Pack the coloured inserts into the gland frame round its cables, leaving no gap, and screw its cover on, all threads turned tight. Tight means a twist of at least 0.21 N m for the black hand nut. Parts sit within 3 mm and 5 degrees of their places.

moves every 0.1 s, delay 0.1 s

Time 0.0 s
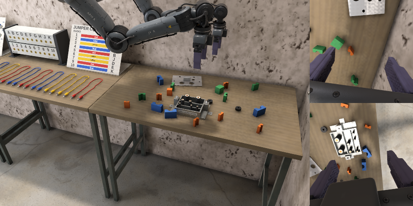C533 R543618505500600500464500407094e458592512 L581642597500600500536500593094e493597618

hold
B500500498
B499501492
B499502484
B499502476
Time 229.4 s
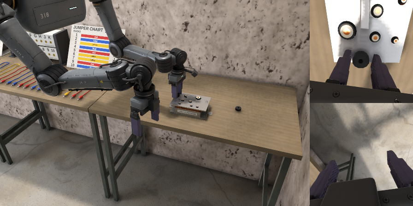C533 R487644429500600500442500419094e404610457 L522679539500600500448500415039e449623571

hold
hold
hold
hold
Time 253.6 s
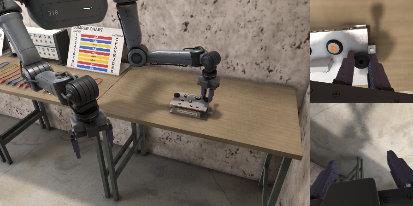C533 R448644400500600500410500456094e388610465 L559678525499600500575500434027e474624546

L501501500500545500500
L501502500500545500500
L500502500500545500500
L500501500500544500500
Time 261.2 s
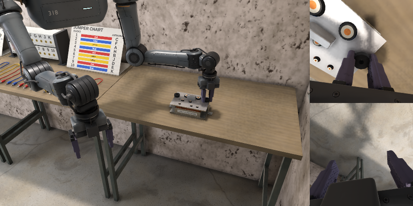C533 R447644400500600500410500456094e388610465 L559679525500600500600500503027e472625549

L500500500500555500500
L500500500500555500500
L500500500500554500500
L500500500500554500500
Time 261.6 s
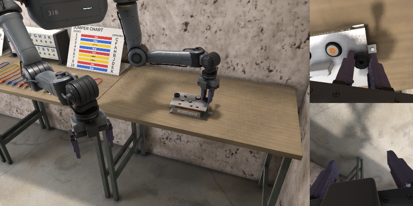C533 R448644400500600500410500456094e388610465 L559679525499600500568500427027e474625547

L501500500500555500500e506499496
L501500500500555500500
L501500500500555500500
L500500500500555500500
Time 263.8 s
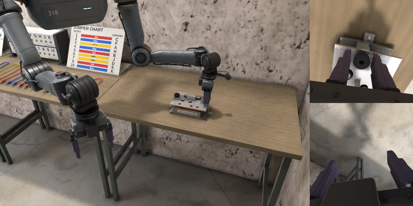C533 R447644400500600500410500456094e388610465 L559679525499600500478500402039e478624544

L500500500500445500500
L500499500500446499500
L500499500500446499500
L500500500500445500500
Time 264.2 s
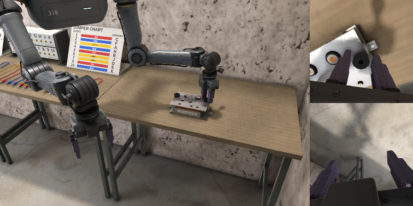C533 R448644400500600500410500456094e388610465 L559679525500600500559500419039e474625546

L500500500500445500500
L500500500500446500500
L500500500500446500500
L500500500500446500500
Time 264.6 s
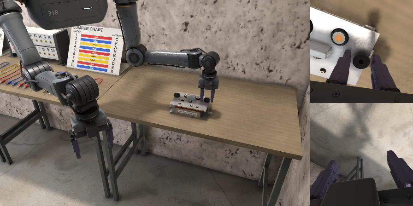C533 R447644400500600500410500456094e388610465 L559679525500600499600500491039e472625549

L500500500500446500500
L500500500500445500500
L500499500500445500500
L500499500500446500500
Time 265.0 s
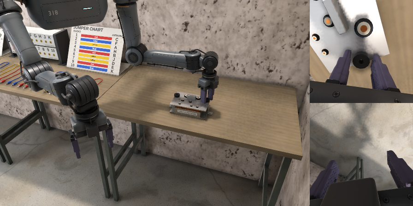C533 R448644400500600500410500456094e388610465 L559679525501600499573500568039e472625552

L501500500500446500500
L501500500500445501500
L500500500500445501500
L500499500500446500500
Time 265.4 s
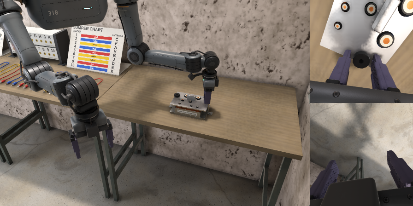C533 R447644400500600500410500456094e388610465 L559679525500600500497500600039e474625553

L499500500500446500500e512498504
L500500500500445500500
L501499500500445500500
L500500500500446500500
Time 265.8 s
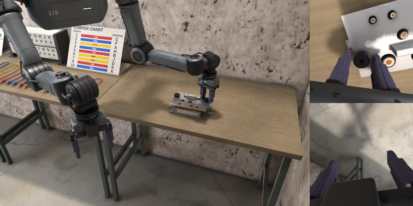C533 R448644400500600500410500456094e388610465 L559679525500600500424500564039e479624554

L499500500500455500500
L500500500500476500500
hold
hold
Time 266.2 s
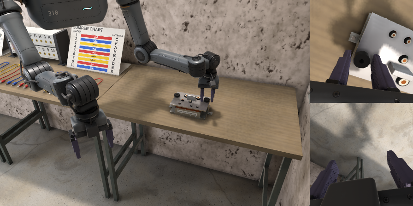C533 R448644400500600500410500456094e388610465 L559679525501600500401501517039e483623555

L500500500500500501461
hold
hold
hold
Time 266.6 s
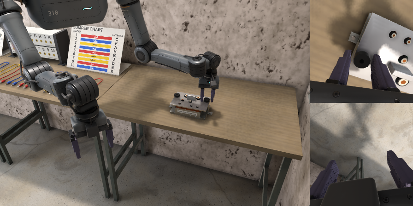C533 R448644400500600500410500456094e388610465 L559679525500600500401500517032e484623555

hold
hold
L501500500500502499500
L501500500500519499500
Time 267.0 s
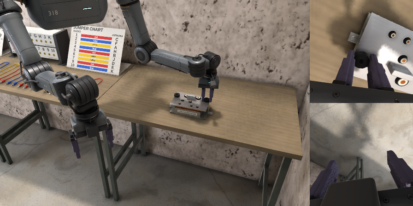C533 R447644400500600500410500456094e388610465 L559679525499600500401499517027e484623555

L501500500500541499500
L501500500500553499500
L501500500500555499500
L501500500500554499500
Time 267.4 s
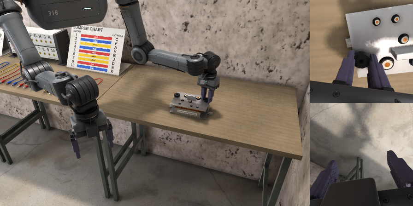C533 R447644400500600500410500456094e388610465 L559679525500600500431500572027e480624555

L501500500500554499500
L501500500500555499500
L501500500500555500500
L501500500500555500500
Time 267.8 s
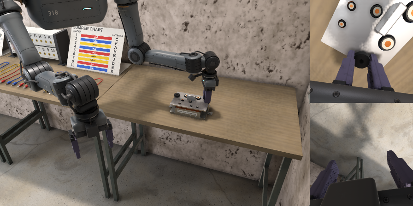C533 R447644400500600500410500456094e388610465 L559679525500600500508500600027e475625554

L501500500499554500500
L501500500499555500500
L501500500500555500500
L501500500500554500500
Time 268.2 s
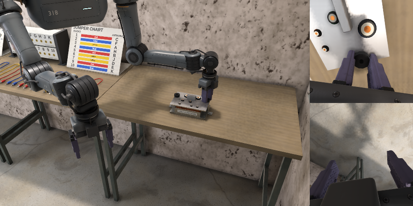C533 R447644400500600500410500456094e388610465 L559679525500600500580500560027e472625552

L501500500499554500500
L501500500500555500500
L501500500500555500500
L501500500500555500500
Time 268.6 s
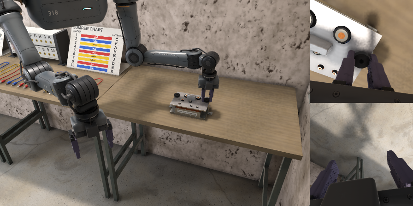C533 R447644400500600500410500456094e388610465 L559679525500600500598500480027e472625550

L501500500500555500500
L501500500500554500500
L501500500500554500500
L501500500500555500500
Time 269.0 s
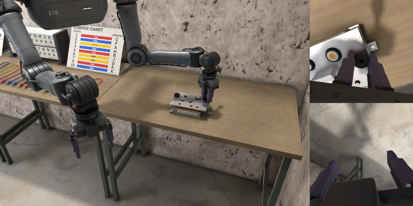C533 R447644400500600500410500456094e388610465 L559679525500600500550500414027e474625547

L501500500500555500500
L501500500500555500500e508498496
L501500500500555500500
L501500500500554500500
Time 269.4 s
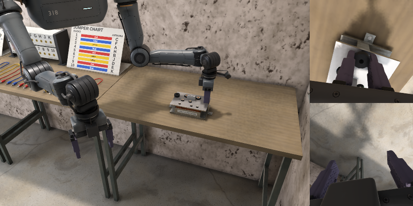C533 R447644400500600500410500456094e388610465 L559679525500600500468500405027e477624544

L501500500500553500500
L501500500500536500500
L501500500500514500500
hold
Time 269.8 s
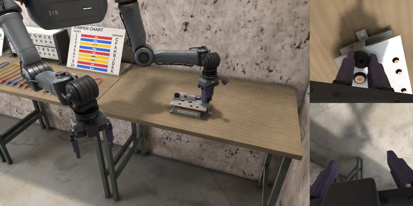C533 R447644400500600500410500456094e388610465 L559679525500600500418500443027e481623541

hold
L501500500500499500512
hold
hold
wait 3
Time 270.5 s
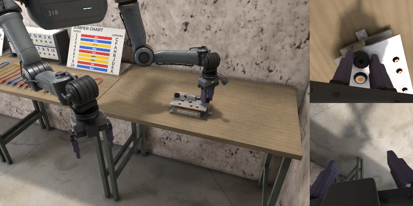C533 R447644400500600500410500456094e388610465 L559679525500600500418500443039e482623541

L499500500500491500500
L499500500500470500500
L500500500500452500500
L500500500500446500500
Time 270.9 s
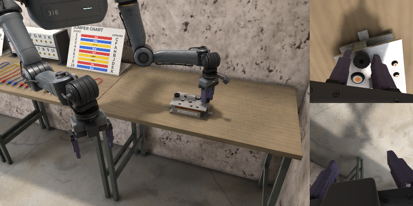C533 R448644400500600500410500456094e388610465 L559679525500600500432500427039e480623542

L500500500500445500500
L500500500500445500500
L500500500501446500500
L500499500501446500500
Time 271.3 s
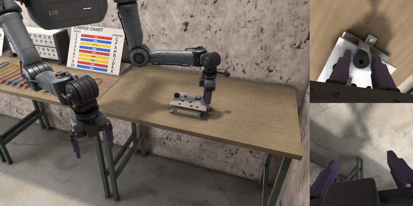C533 R447644400500600500410500456094e388610465 L559679525499600500509500400039e476624545

L500500500500446500500
L500500500500446499500
L500500500500446499500
L500500500500445500500
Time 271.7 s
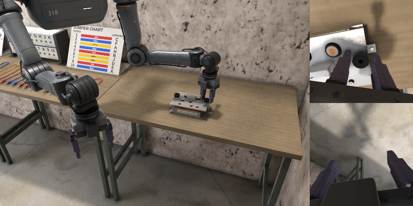C533 R448644400500600500410500456094e388610465 L559679525500600500580500440039e473625548

L500500499500445500500
L500500500500446500500
L500500501500446500500
L500500500500445500500
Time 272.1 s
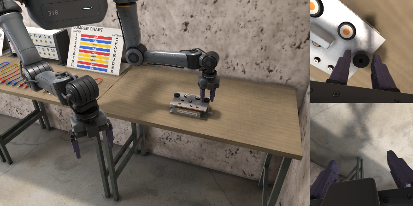C533 R448644400500600500410500456094e388610465 L559679525500600499598500520039e472625550

L500500500500445500500
L500500500500446500500
L500500500500446500500
L500500500500446500500
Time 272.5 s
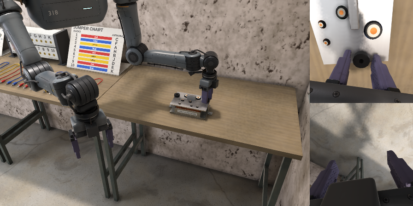C533 R447644400500600500410500456094e388610465 L559679525500600500550500587039e473625553

L500500500500446500500
L501499500500445500500
L501499500500445500500
L500500500500446500500
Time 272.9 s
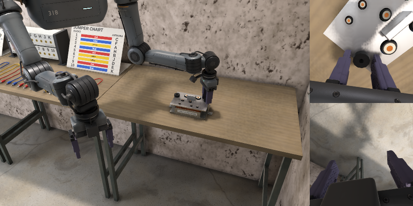C533 R447644400500600500410500456094e388610465 L559679525501600500468500595039e476625554

L500500500500446500500e516497502
L500500500500446500500
L500499500500454500500
L499500500500476501500
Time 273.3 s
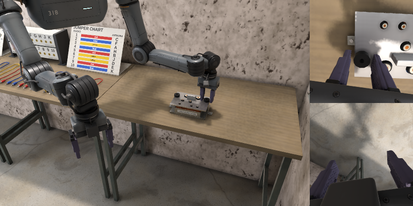C533 R448644400500600500410500456094e388610465 L559679525501600500408501540039e482623555

hold
L500500500500499500500
hold
hold
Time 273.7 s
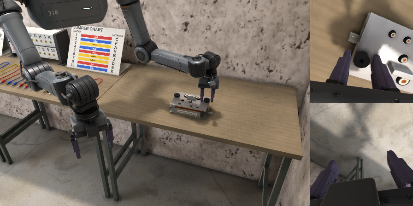C533 R448644400500600500410500456094e388610465 L559679525500600500402500518039e484623555

L500500500500501500461
hold
hold
hold
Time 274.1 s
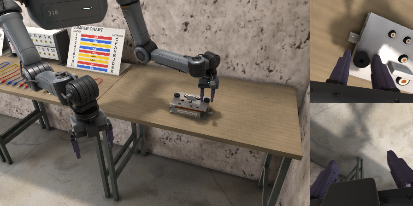C533 R447644400500600500410500456094e388610465 L559679525500600500402500519039e484623555

hold
hold
L501500500500509500500
L501500500500530500500
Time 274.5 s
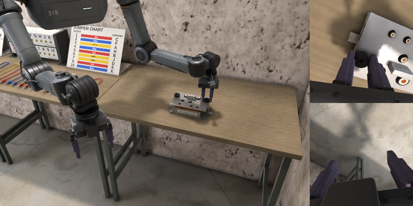C533 R447644400500600500410500456094e388610465 L559679525500600500402500519027e484623555

L501500500500548500500
L501500500500554500500
L501500500500555500500
L501500500500555500500
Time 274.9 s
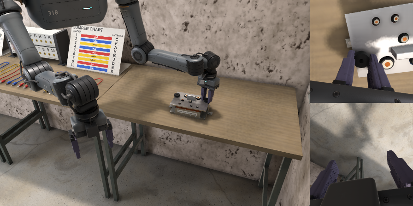C533 R447644400500600500410500456094e388610465 L559679525500600500432500573027e479624555

L501500500500555500500
L501500500500554500500
L501500500500555500500
L501500500500555500500
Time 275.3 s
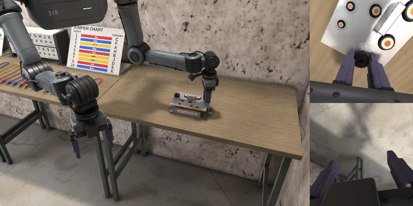C533 R447644400500600500410500456094e388610465 L559679525500600500509500600027e475625554

L501500500500554500500
L501500500500554500500
L501500500500555500500
L501500500500555501500
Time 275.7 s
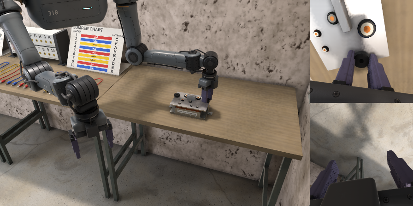C533 R447644400500600500410500456094e388610465 L559679525501600500581500559027e472625552

L501500500500555501500
L501500500500555500500
L501500500500554500500
L501500500500554501500
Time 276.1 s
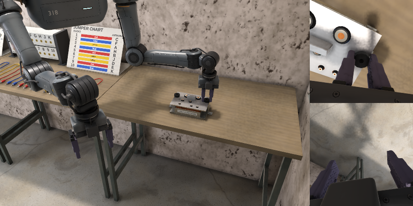C533 R447644400500600500410500456094e388610465 L559679525500600500598500478027e472625550

L501500500500554501500
L501500500500555500500
L501500500500555500500
L501500500500554500500
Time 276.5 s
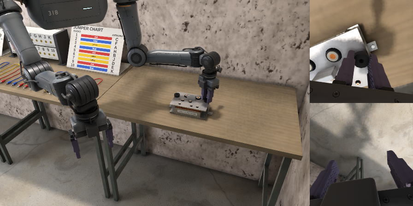C533 R447644400500600500410500456094e388610465 L559679525500600500549500413027e474625546

L501500500500555500500
L501500500500555500500
L501500500500555500500e509498496
L501500500500555500500
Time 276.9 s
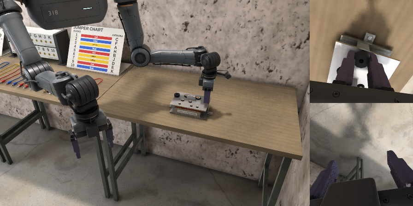C533 R447644400500600500410500456094e388610465 L559679525500600500467500406027e478624543

L501500500500546500500
L501500500500524500500
hold
hold
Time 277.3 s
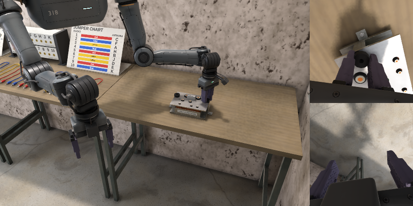C533 R447644400500600500410500456094e388610465 L559679525500600500417500444027e482623541

L501500500500499500512
hold
hold
hold
L500501500500498500500
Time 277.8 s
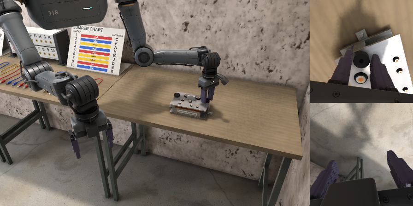C533 R447644400500600500410500456094e388610465 L559679525500600500417500444039e482623541

L499500500500481500500
L499500500500459500500
L500500500500448500500
L500500500500446500500
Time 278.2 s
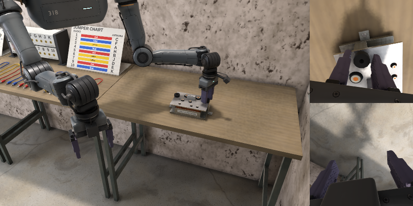C533 R448644400500600500410500456094e388610465 L559679525500600500438500421039e480623543

L500500500500446500500
L500500500500446500500
L500500500500446500500
L500500500501446500500
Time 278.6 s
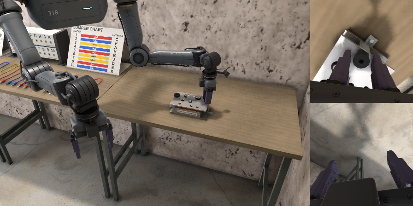C533 R447644400500600500410500456094e388610465 L559679525499600500517500402039e476624545

L500500500501446500500
L500500500500446499500
L499500500500446500500
L500500500500446500500
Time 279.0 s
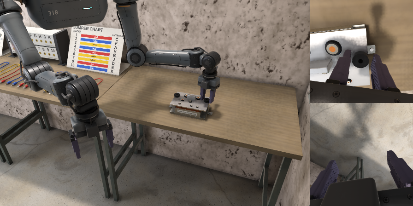C533 R448644400500600500410500456094e388610465 L559679525500600500585500447039e473625548

L501499500500446500500
L500500500500446500500
L500500500500446500500
L500500500500446500500
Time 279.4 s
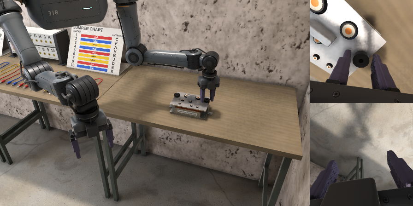C533 R448644400500600500410500456094e388610465 L559679525500600499596500528039e472625551

L500500500501446500500
L500500500501446500500
L501500500500446500500
L500500500499445500500
